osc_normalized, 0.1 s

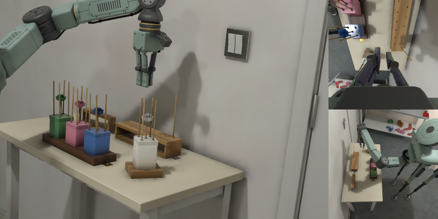R 705 -134 242, 0 0 -100, 100 2 0, 15. Base. Camera -317 -1263 520, 68 69 -23, 72 -68 8

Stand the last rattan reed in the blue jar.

[0.130, -0.037, -0.019, 0.000, 0.000, 0.000, 0.75, 0.000, 0.000, 0.000]
